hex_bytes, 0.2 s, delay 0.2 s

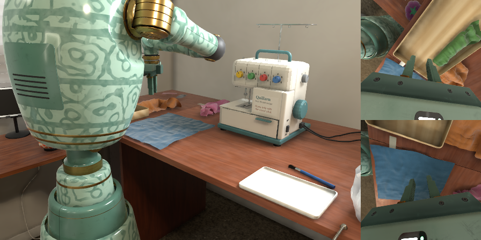R -118 272 1250, 1 100 1, 27 -1 96, 30. L -325 275 1295, 0 100 0, 26 0 97, 29. Base. Camera 416, 0 31 95, 100 0 0

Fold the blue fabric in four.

800800800800800800B9B800800800800800800BBE7F5803797
